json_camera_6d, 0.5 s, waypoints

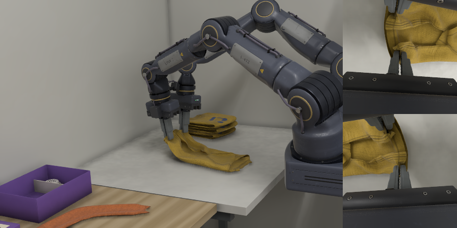R 43 51 1964, -3 99 14, -69 -13 71, 2. L -9 72 1891, 20 94 26, 73 4 -68, 4. Base. Camera 1362, -5 -97 -23
{"right": {"position": [0.043, 0.051, 1.964], "rotation": [-0.719, 0.076, -0.691, -0.695, -0.127, 0.708], "gripper": 0.002}, "left": {"position": [-0.009, 0.072, 1.891], "rotation": [0.654, -0.326, 0.682, 0.730, 0.039, -0.682], "gripper": 0.004}, "base": [0.000, 0.000, 0.000]}

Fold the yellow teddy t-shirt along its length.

{"right": {"position": [0.058, 0.022, 1.942], "rotation": [-0.715, 0.070, -0.695, -0.694, -0.188, 0.695], "gripper": 0.005}, "left": {"position": [0.006, 0.043, 1.868], "rotation": [0.653, -0.331, 0.681, 0.743, 0.107, -0.661], "gripper": 0.005}, "base": [0.000, 0.000, 0.000]}
